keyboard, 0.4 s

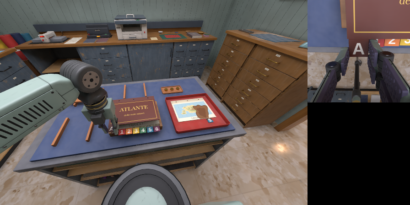R -180 381 225, -1 100 -1, 99 1 16, 29. Base. Camera 1350, 0 71 71, 100 0 0

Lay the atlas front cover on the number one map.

> f2 x10
